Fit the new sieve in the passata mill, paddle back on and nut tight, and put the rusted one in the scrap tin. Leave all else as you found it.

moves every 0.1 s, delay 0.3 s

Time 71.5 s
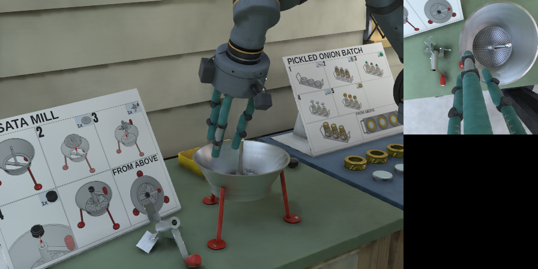C520 R510603515479592533534475591046e578519513

R477535468517501513500
R479538478516500513500
R483538488514500512500
R488530500510500509500
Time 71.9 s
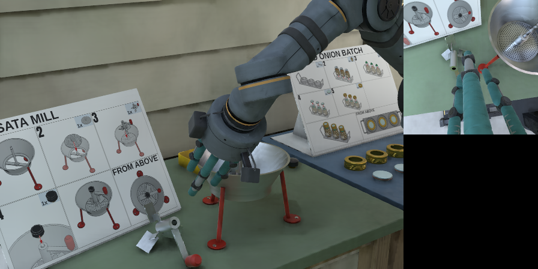C520 R501615497465576555542460581046e569534488

R492521506506499505500
R496510505503499502500
R499503502
hold
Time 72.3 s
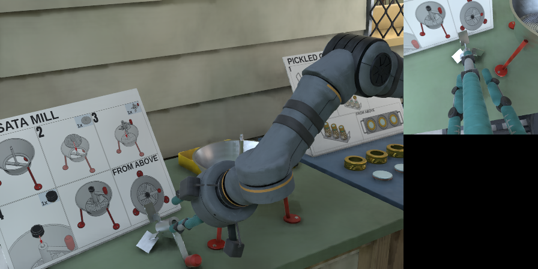C520 R493630491455557569550452572046e563555472

hold
R496505506500500500494
R493510510
R491512513
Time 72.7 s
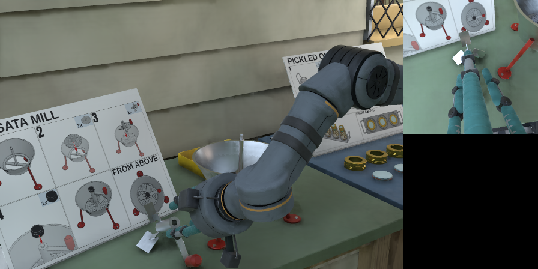C520 R492633492454554571551451571046e562558471

R491510513
R492509513
R493508511
R496505506
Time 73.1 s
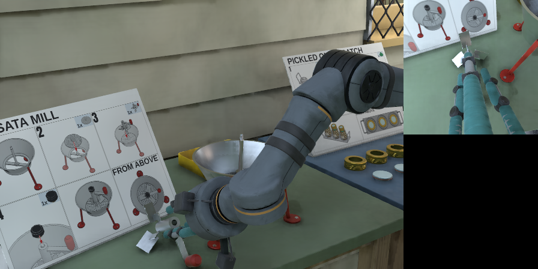C520 R490636496454554571551451571040e560560473

hold
hold
R500499500500500500475
hold
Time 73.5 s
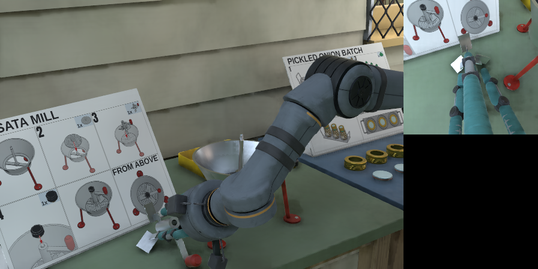C520 R487639500454554571551451571040e558563476

R500500500
hold
hold
hold
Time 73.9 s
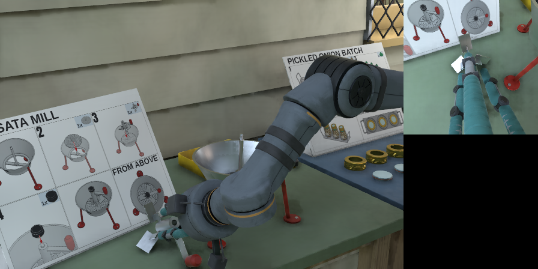C520 R487639500454554571551451571036e558563476

hold
R500501500500500500492
hold
hold
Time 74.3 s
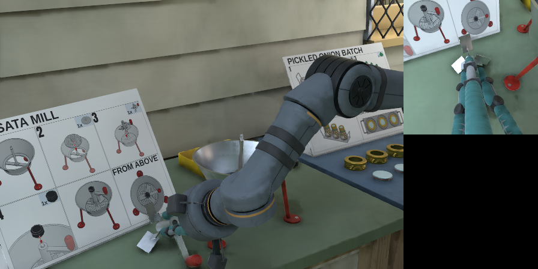C520 R487639500454554571551451571022e558563476

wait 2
R500491499499499498500
R500478499499497494500
R500464500498493487500
R502454501497489480500
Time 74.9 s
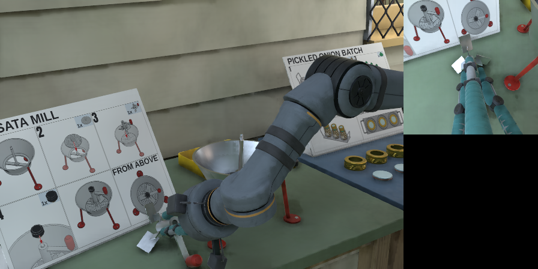C520 R487639500454554571551451571022e558563476

R503448501496485476500
R504447502496483476500
R507447506495482477500
R511448510495481477500
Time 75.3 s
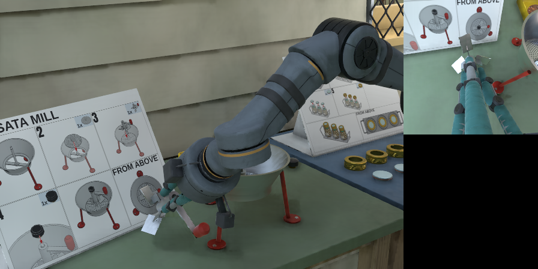C520 R488620500460568561524444579022e562543484

R516451517494479478500
R521456522493478480500
R526462528492478481500
R531468532491477481500
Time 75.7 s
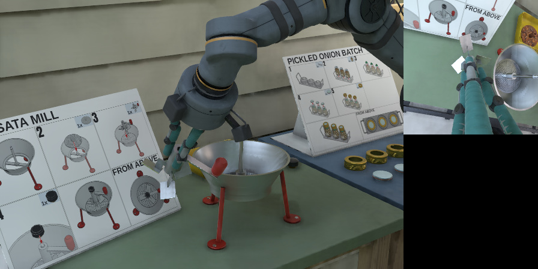C520 R491600503469583547486447584022e566532493

R534476536491476483500
R536482538490476484500
R537487539489476485500
R536490539489476486500
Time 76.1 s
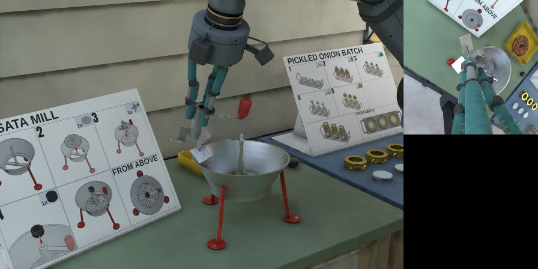C520 R503585515480594527446466577022e573522509

R532498534490479489500
R525505525491484492500
R514514514494490494500
R505519505498495497500
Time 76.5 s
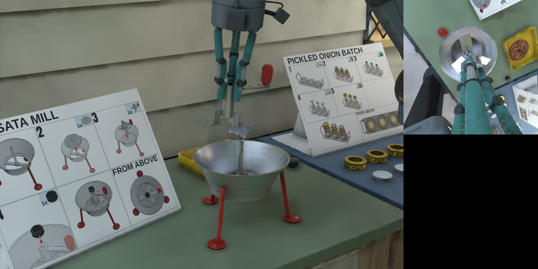C520 R518580532493599508418490556022e580516527

R501521500500498499500
R501517499
R501509501500500500500
hold
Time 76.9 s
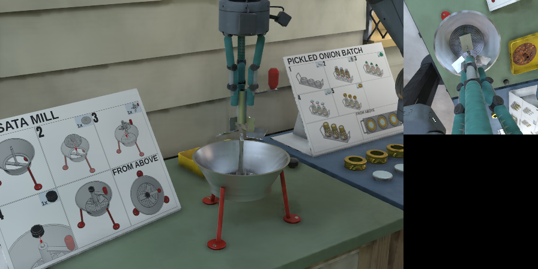C520 R523587537499600500410500545022e582516535

hold
hold
R500500500
R500502500500498499500
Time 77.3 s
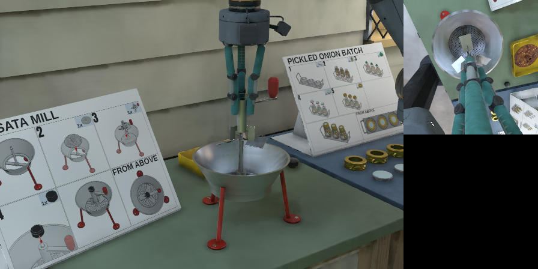C520 R523590537499600500410499544022e582516536

R500503500
R499504500
R500505500
R501505500
R500504500
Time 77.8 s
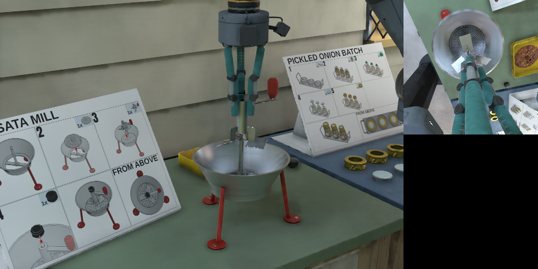C520 R523591537500600500410500543022e581516536

R500504500
R500505500
R500505500
R500504500
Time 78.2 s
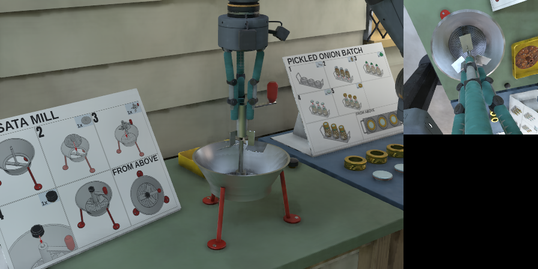C520 R523593537500600500410500543022e581516536

R500504500
R501505500
R501505500
R500503500
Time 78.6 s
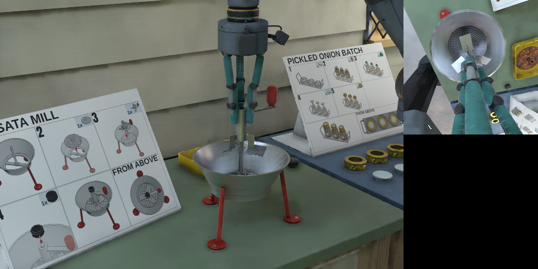C520 R522595537500600500410500543022e581517536

hold
hold
hold
R500508500
